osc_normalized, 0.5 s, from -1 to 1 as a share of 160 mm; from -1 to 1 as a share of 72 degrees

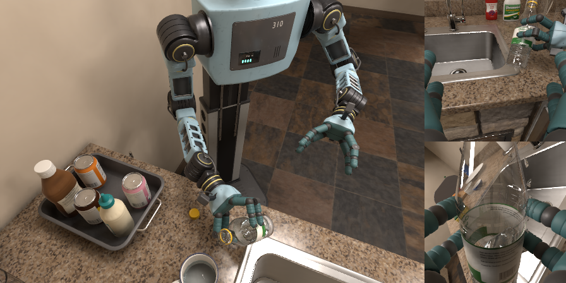R 524 -229 1034, 98 20 -8, 8 -69 -71, 49, tips 20 -34 119, 19 31 116, -19 31 117, -19 -34 121. L 438 36 1104, 56 -81 -17, -82 -57 0, 112, tips 19 66 131, 19 -66 131, -19 -66 131, -19 66 131. Camera 696 -393 1608, -62 25 -74, 38 93 0

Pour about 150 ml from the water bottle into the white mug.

[-0.078, 0.010, 0.139, -0.264, -0.064, -0.009, 0.38, 0.000, 0.000, 0.000, 0.000, 0.000, 0.000, 0.000, 0.000, 0.000, 0.000, 0.000, 0.000, 0.000, 0.000, 0.000, 0.000, 0.000, 0.000, -1.00, 0.000, 0.000, 0.000, 0.000, 0.000, 0.000, 0.000, 0.000, 0.000, 0.000, 0.000, 0.000]
